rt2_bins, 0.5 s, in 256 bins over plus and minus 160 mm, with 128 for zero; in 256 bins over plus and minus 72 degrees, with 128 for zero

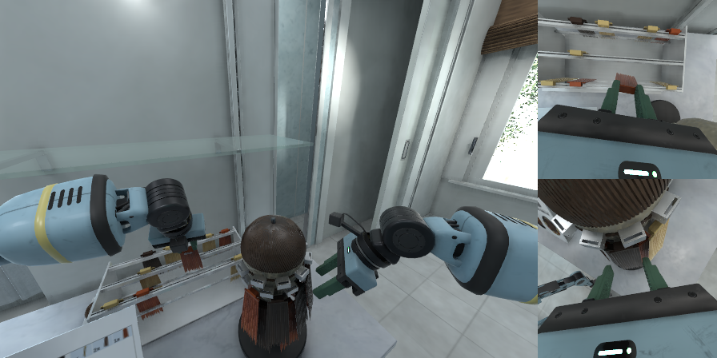R 508 -149 238, 23 55 -80, 91 -41 -1, 51. L 623 186 257, 46 12 -88, 25 -97 0, 27. Base. Camera 212 -7 598, 94 -7 -34, -7 -100 0

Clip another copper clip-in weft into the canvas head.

0 99 143 186 123 130 154 126 76 123 180 129 124 93 221 128 128 128
